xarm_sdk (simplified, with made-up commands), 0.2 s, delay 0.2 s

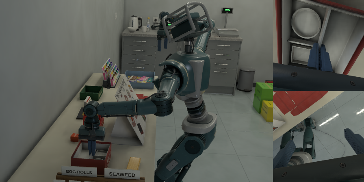R 286 -304 394, 0 0 -100, 0 -100 0, 110. L 263 618 61, 0 0 -100, 94 34 0, 3. Base. Camera -429 1726 774, 38 -87 -31, -91 -41 4
right.set_servo_cartesian([285.7, -303.7, 394.1, -180.0, 0.0, -0.1])
right.set_gripper_position(850)
left.set_servo_cartesian([263.5, 617.6, 61.3, 180.0, -0.2, 109.6])
left.set_gripper_position(21)
base.move(0.0, 0.0, 0.0)

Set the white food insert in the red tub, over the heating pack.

right.set_servo_cartesian([285.9, -303.2, 394.2, -180.0, 0.0, -0.1])
left.set_servo_cartesian([263.5, 617.6, 59.3, 180.0, -0.2, 109.6])
left.set_gripper_position(123)
base.move(-0.1, 0.1, 0.0)
